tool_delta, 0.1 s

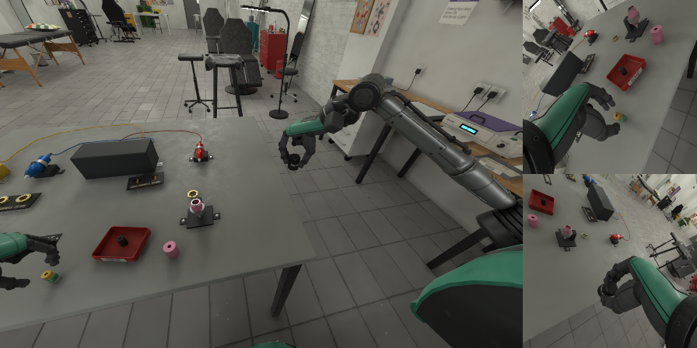R 100 297 392, 1 100 1, -81 0 58, 23, tips 15 27 124, 24 64 125, 6 65 125, -10 43 56, -22 42 51. L -471 450 162, 1 100 0, -37 0 -93, 34, tips 15 -22 125, 24 -71 125, 6 -71 125, -10 -40 66, -21 -39 59. Base. Head -20 34. Camera 1293, 3 67 75, 100 -5 0

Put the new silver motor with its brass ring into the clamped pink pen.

R500500500500500500485t501514496i499494498m500492497r500500500l500500500 L502499510500500500491t500494500i500505500m500505500r500500500l500500500 B500500500
